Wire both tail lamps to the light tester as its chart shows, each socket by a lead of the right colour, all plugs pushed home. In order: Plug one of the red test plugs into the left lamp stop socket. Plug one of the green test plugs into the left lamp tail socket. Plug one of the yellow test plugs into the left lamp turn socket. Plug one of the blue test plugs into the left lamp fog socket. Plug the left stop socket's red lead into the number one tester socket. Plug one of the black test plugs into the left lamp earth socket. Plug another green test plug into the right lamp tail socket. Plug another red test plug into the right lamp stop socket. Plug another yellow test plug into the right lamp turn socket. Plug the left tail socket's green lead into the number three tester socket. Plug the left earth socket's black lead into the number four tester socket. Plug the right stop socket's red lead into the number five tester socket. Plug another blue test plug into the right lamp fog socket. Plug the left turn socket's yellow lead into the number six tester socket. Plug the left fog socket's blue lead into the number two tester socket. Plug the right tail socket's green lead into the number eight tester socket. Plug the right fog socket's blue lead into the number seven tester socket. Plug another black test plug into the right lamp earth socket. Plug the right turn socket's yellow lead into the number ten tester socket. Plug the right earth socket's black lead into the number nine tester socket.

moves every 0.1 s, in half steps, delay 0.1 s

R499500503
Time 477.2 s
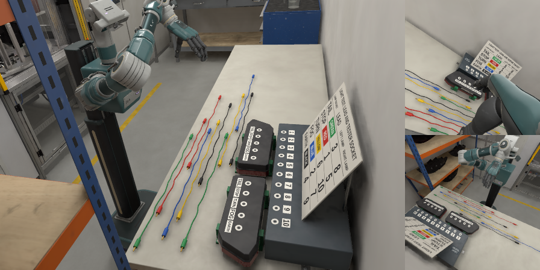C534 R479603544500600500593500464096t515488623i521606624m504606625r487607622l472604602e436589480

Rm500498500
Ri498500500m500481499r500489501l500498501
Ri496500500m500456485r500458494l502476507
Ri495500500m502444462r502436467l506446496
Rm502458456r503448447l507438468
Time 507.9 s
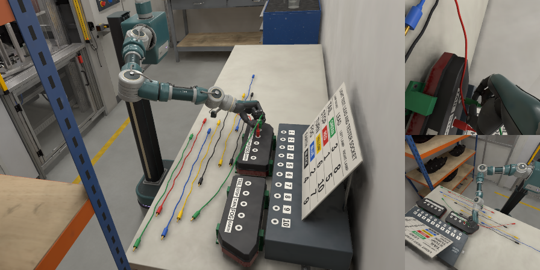C534 R544672518556555438575498567000t517538606i518560608m506546563r490543556l478542551e421619522

Rt503517490i503484490
Rt503517489i501482488
hold
Ri504483489
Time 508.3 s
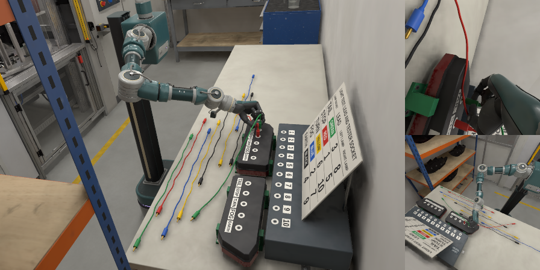C534 R543673518556555438575498567000t516538605i518560608m506546563r490543556l478542551e421619522

hold
hold
R497504503503498503500
R497506503509498507500
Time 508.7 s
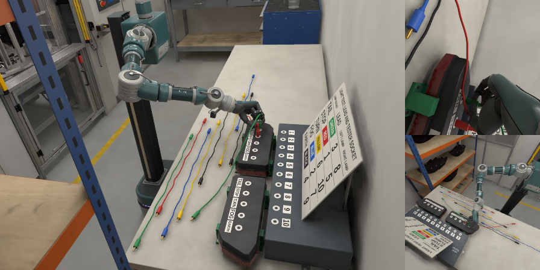C534 R544673518556555438575499567000t516538605i518560608m506546563r490543556l478542551e421619522

R497506503510500509500
R497506503510500509500
R497510503
R497512503
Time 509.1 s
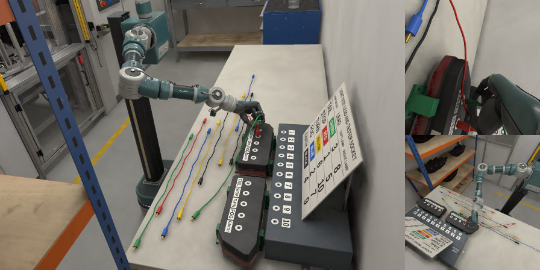C534 R544674518553562443574498567000t516538605i518560608m506546563r490543556l478542551e423615522

R497516503
R497518503
R497520503
R497520503
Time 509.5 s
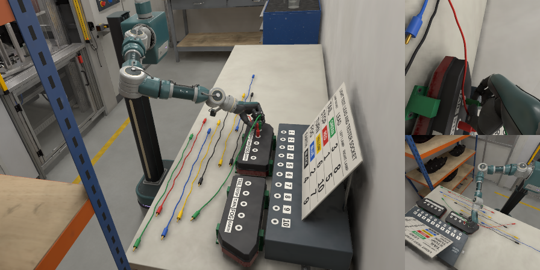C534 R544674518554562443574498567000t515539605i518560608m506546563r490543556l478542551e423615522

R497522503
R499524503
R497520503
hold
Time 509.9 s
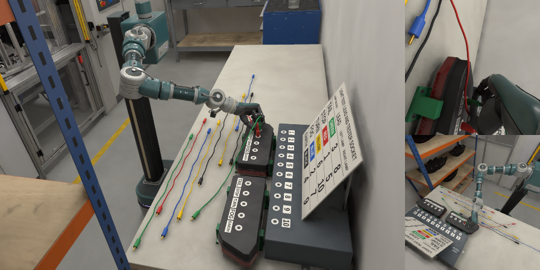C534 R543675518554562443574497567000t515538605i518560608m506546563r490543556l478542551e424616522

hold
R498508501
R498500501500500500500t505511494i503488492m500499503r500499502l500499501
Rt503499501i501497497m500499506r500498506l501498505
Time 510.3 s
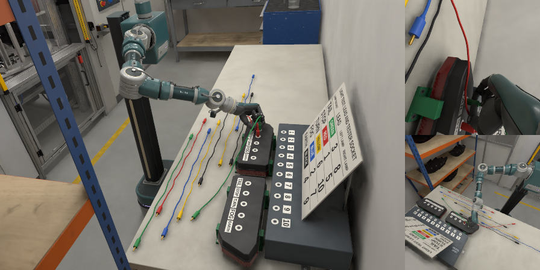C534 R543676518554563443574497567000t515538605i518560608m506546563r490543556l478542551e424616522

R499500503t502491503i499505500m500499509r500499506l501498508
R497500503t502489503i499506500m500500506r500498508
R496496506501500502500t501489503i498506501m500500505r500499507
R483484517510500509500t501493499i499503500m500499504r500498505l500500502
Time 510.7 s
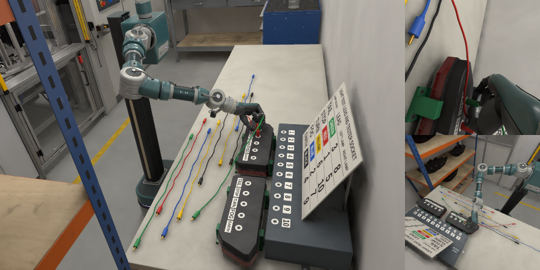C534 R543675518554563443574497567009t517530607i518565608m506544571r490541563l479539558e423616522

R473474530520500518500t501496499i499500500r499500504
R471464531524500523500i500499500r500500501
R477462529527498524500t500502500r500501499
R482460524527498526500t499503500
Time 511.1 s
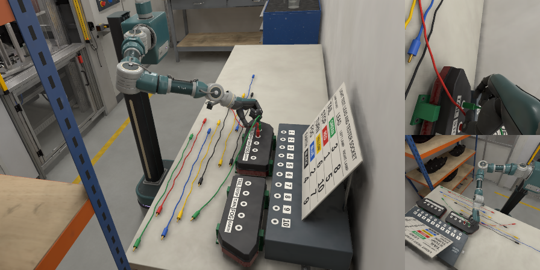C534 R539671522546574451574498567014t518525607i517566608m507543574r490540568l479539560e422609521

R480442521527500526500
R474414517527504524500
R457414489514510514500
R437442450494518500500
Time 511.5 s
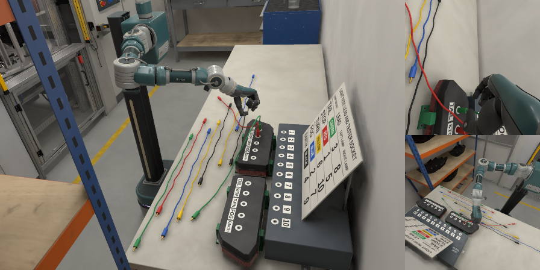C534 R533657526530590468575498566011t517528607i517566608m507543574r490540566l479539560e418604521

R423484419482522492500
R419518410478520489500
R419538410480518488500
R419546410481518490500
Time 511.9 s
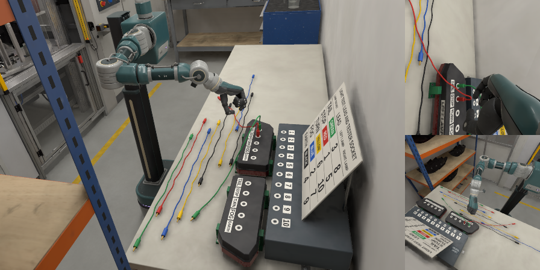C534 R517655508530583453584500554011t517528607i517566608m507543574r490540566l479539560e400605522

R426556417479518491500
R438570430478520489500
R456570455481516490500
R478562483486510493500
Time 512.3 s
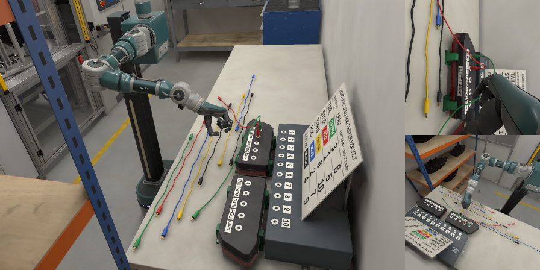C534 R502668491528573438591501542011t517528607i517566608m507543574r490540566l479539560e390606524

R495554498490508496500
R499552503491508495500
R498556501492508497500
R496564501492506497500
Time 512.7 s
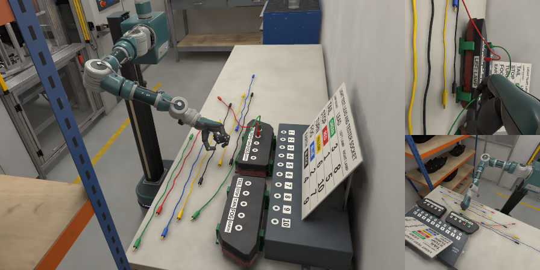C534 R501679489527569432593500537011t517528607i517566608m507543574r490540566l479539560e393607523

R499552503
R500524504
hold
hold
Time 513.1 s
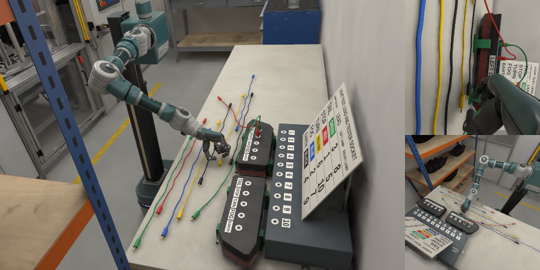C534 R501689489526566430594500535011t517528607i517566608m507543574r490540566l479539560e398608522

hold
R501498502
hold
hold
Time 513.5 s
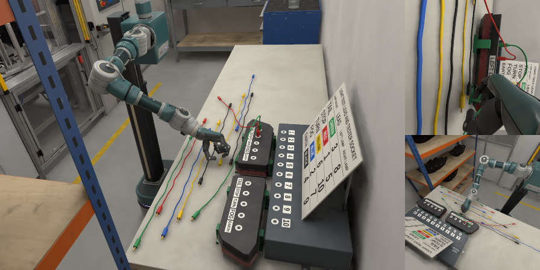C534 R501689489526566430594500535011t517528607i517566608m507543574r490540566l479539560e398608522

R499496503
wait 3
Re498504501
R499496503
R499496503
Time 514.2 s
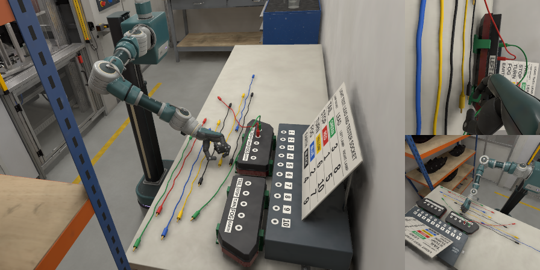C534 R501689489526566430594500535011t517528607i517566608m507543574r490540566l479539560e398609522

R501494502e503500501
Re503500501
Re503500501
Re503502501
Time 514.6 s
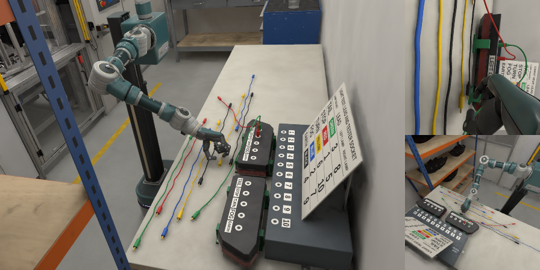C534 R501689489526566430594500535011t517528607i517566608m507543574r490540566l479539560e398609522

Re503502501
R501496502e503502501
Re503502501
R501496504500498500500e503502501
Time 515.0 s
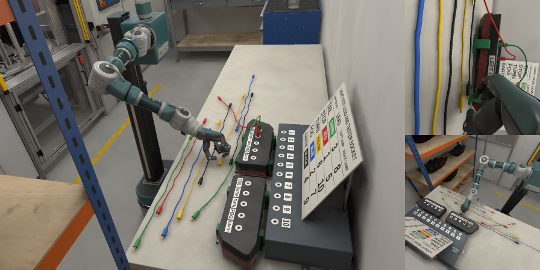C534 R501689489526566430594500535011t517528607i517566608m507543574r490540566l479539560e398609522

Re501502502
Re501502502
R499498503e503502501
Re503502501
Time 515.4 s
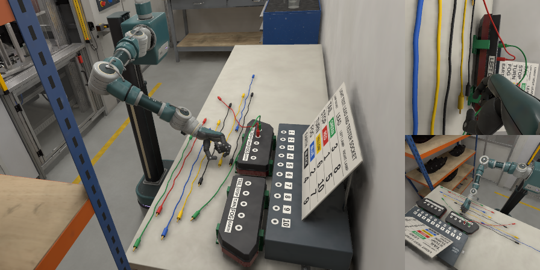C534 R502689489527566430593500536011t517528607i517566608m507543574r490540566l479539560e398609522

Re503502501
R500498504e503502501
Re503502501
Re503504501
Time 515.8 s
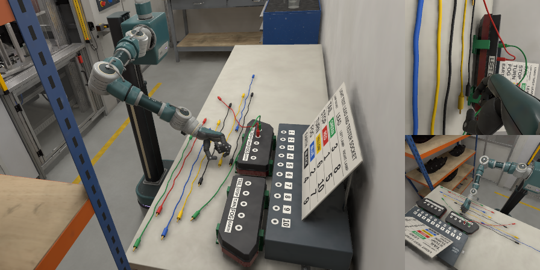C534 R502689490527566430593500536011t517528607i517566608m507543574r490540566l479539560e398609522

R501496502
R501482502497492499500e494496502
R501458504497480499500
R502440506499472498500e474478504
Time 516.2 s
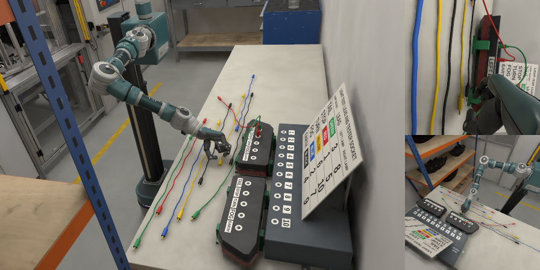C534 R502688490528566430593500538011t517528607i517566608m507543574r490540566l479539560e397609522

R502432506502468499500
R510426513500458500500
R520424524499448503500
R528458532501436508500
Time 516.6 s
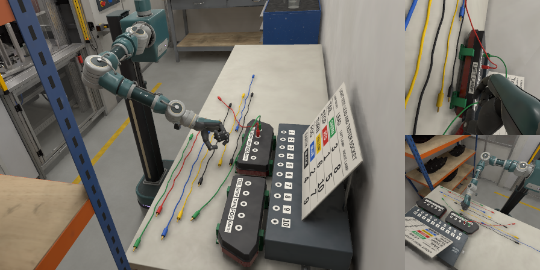C534 R504672491547562437581498558011t517528607i517566608m507543574r490540566l479539560e393599523

R527496535501424514500e520564496
R508546520499422520500e522626500
R491582506498424518500
R476594488498440516500
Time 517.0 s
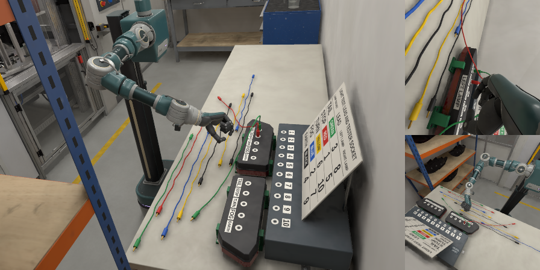C534 R512672497564561454560497580011t517528607i517566608m507543574r490540566l479539560e396607523

R471594488500468511500
R494552502499488503500
hold
hold
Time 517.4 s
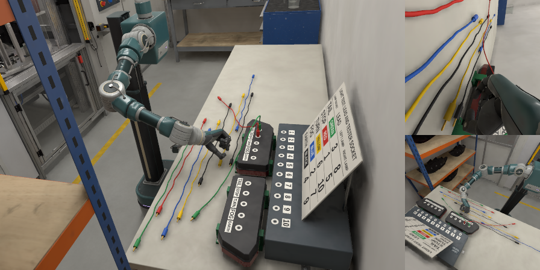C534 R508689496570566473535501594011t517528607i517566608m507543574r490540566l479539560e402630525

hold
hold
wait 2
R499496503
hold
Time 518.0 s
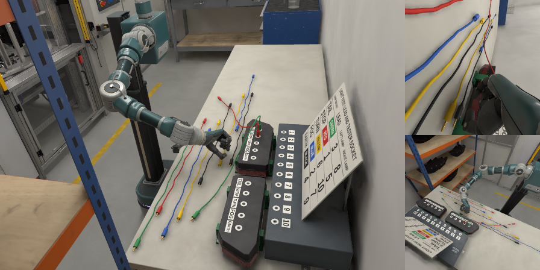C534 R509689496570566473535501594011t517528607i517566608m507543574r490540566l479539560e402629525

hold
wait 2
Re505492496
Re506482493
R498496501e508478493
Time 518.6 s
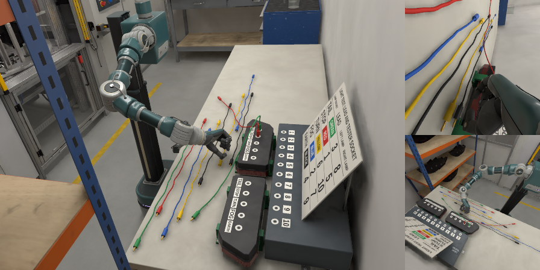C534 R509689496570566473535501594011t517528607i517566608m507543574r490540566l479539560e402628525

Re509480494
Re510480494
R496500501e510482494
Re507486497
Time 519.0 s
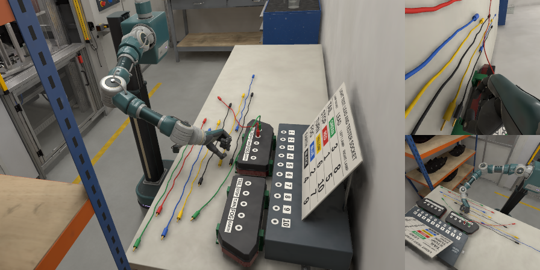C534 R509688496570566473535501594011t517528607i517566608m507543574r490540566l479539560e403623523

Re509486496
R497498503500498500500
R489504500500480500500e523510499
R481516497500458500500e547532505
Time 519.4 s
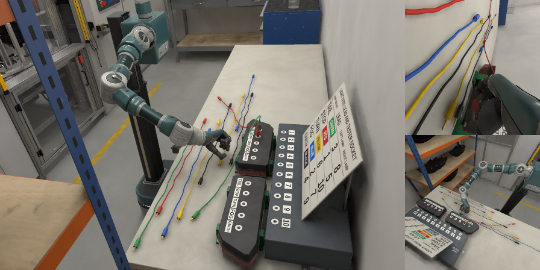C534 R509688496570566473535501594011t517528607i517566608m507543574r490540566l479539560e404620523

R488526496500462500500
R500534500
R516524502
R526508500500500500500
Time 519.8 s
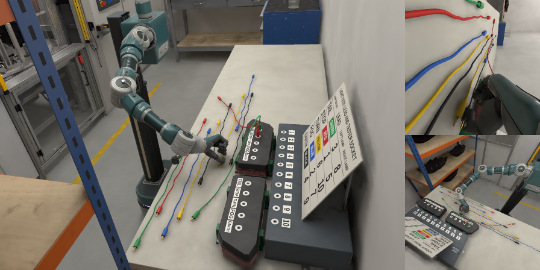C534 R507694496574566489513501599011t517528607i517566608m507543574r490540566l479539560e413626524

R528490500
R523476499500502500500
R509472501500518500500
R490474502500540500500
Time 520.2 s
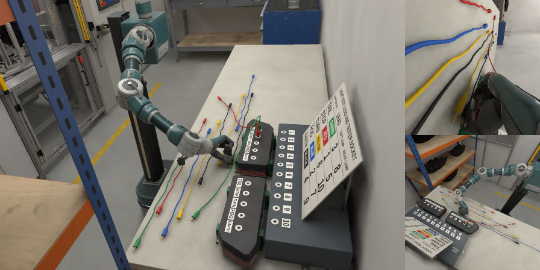C534 R513692495574566488515501599011t517528607i517566608m507543574r490540566l479539560e416627524

R480482504499556498500
R478490504499562498500
R480498504502562499500
R482500503502562499500
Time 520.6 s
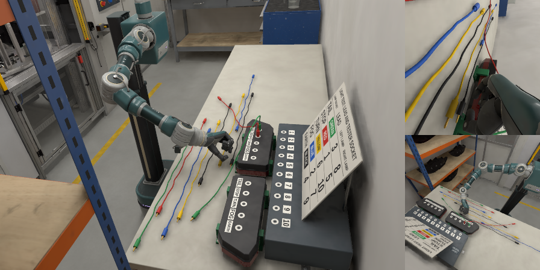C534 R509689494564566460552501585011t517528607i517566608m507543574r490540566l479539560e401616523

R484500502500558500500
R486498501499552498500
R487496499499552498500
R487498499500556500500
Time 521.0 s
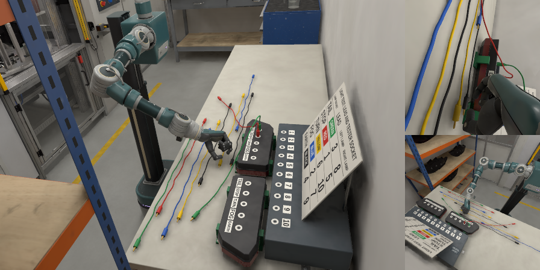C534 R506690493543566439582499557011t517528607i517566608m507543574r490540566l479539560e398611523

R486498497498560501500
R484500498498562501500
R484498498500562500500e527522498
R486496497500562500500
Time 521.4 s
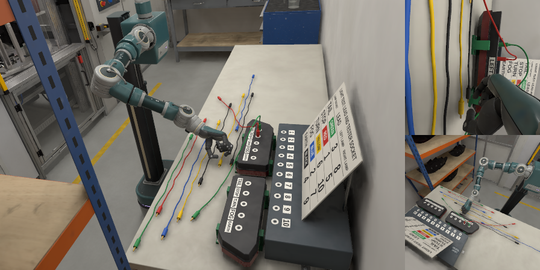C534 R502690491517566427598499522011t517528607i517566608m507543574r490540566l479539560e399613523

R490494497497552499500
R493498499498530501500
hold
hold
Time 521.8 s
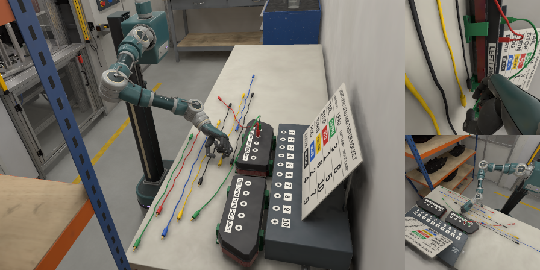C534 R499689490490567426599500487011t517528607i517566608m507543574r490540566l479539560e405618522

R503494501497520499500
R504490500499542498500
R509488501500552500500
R507486501500552500500
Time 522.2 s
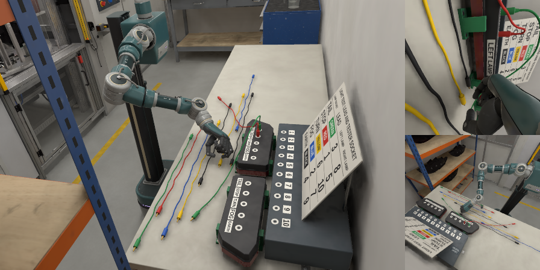C534 R499689490480566428596499472011t517528607i517566608m507543574r490540566l479539560e409622523

R504488500500552500500
R504490499497550499500
R504504500498544501500
R503514501498536501500
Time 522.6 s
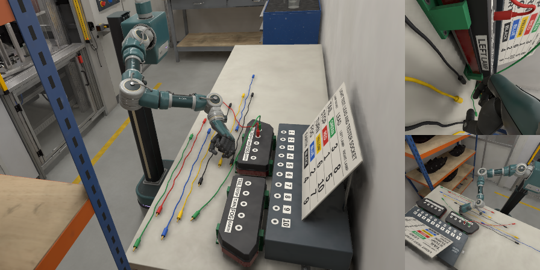C534 R499687490453567442577499436011t517528607i517566608m507543574r490540566l479539560e424632526

R501512502500520500500
hold
hold
hold
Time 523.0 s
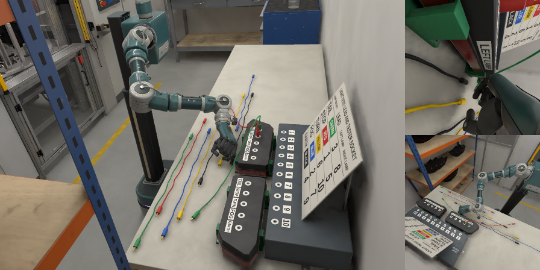C534 R499689490446567449568499427011t517528607i517566608m507543574r490540566l479539560e427634527

R498478505498474501500
R497456510498450501500
R491444510500438500500
R491448510500436500500
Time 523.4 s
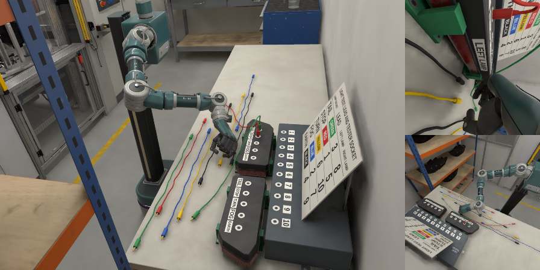C534 R500683491459566437583499444011t517528607i517566608m507543574r490540566l479539560e416626524

R496450510500436500500
R500452511501436502500
R503454514503436501500
R507458517502436499500
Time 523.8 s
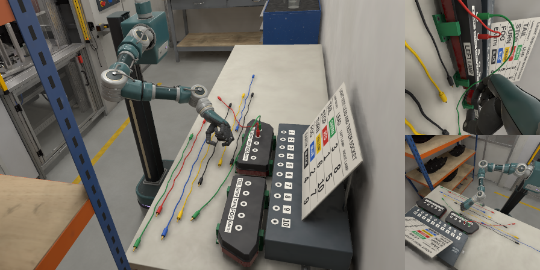C534 R500674492486566426598500482011t517528607i517566608m507543574r490540566l479539560e404615522

R511464522502436499500
R516474524501438502500
R516486519500446500500
R512496515502456499500
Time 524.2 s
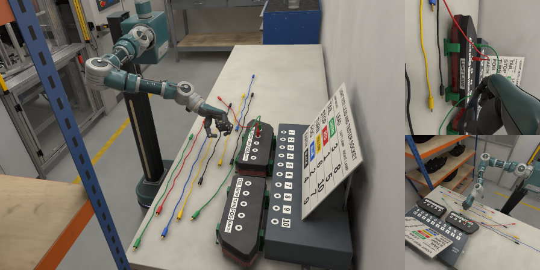C534 R504667495520566428596501527011t517528607i517566608m507543574r490540566l479539560e394604523

R509500512502462499500
R506502510500468500500
R503504507500476500500
R500506506500482500500
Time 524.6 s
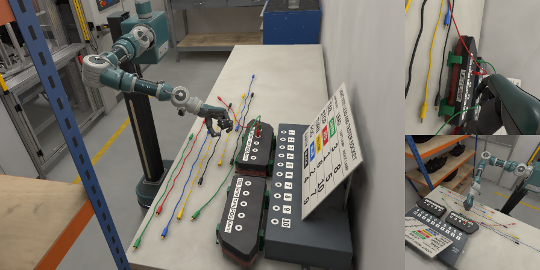C534 R507667498541566437584501555011t517528607i517566608m507543574r490540566l479539560e393602524

R500506506500484500500
R500506506500484500500
R501506508500484500500
R501508508500484500500
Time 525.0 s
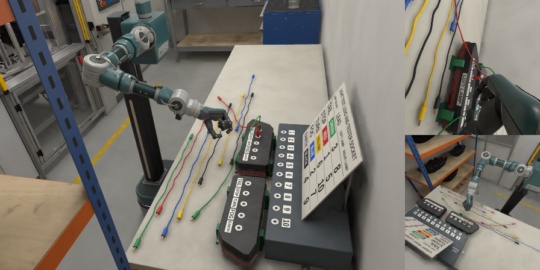C534 R507669498547566442578501563011t517528607i517566608m507543574r490540566l479539560e393602523

R501506508500482500500
R502510506500478500500
R502518506500470500500
R501522502499464498500
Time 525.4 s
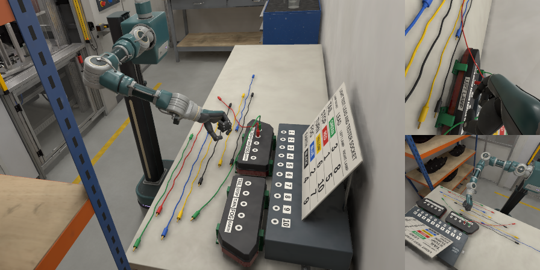C534 R508672499555567450567501574011t517528607i517566608m507543574r490540566l479539560e394605523

R500526500499458498500
R497536499499448498500
R499546498500444500500
R499556496500454500500e555574502
